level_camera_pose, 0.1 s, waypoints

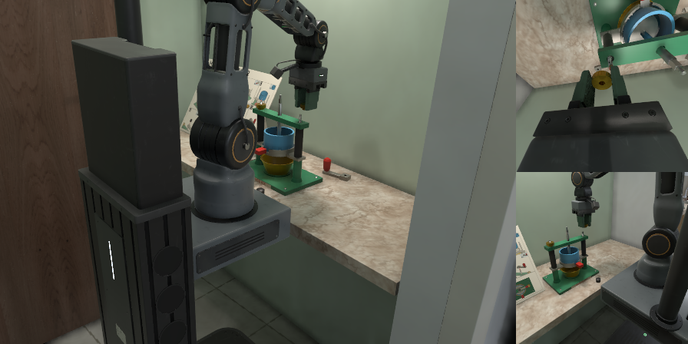R 140 337 1246, 0 100 1, -64 0 77, 28. Base. Camera 591, 1 40 92, 100 -2 0
R535584562500600501436500577028 B500500500

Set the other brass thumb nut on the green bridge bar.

R532585564500600500436500577000
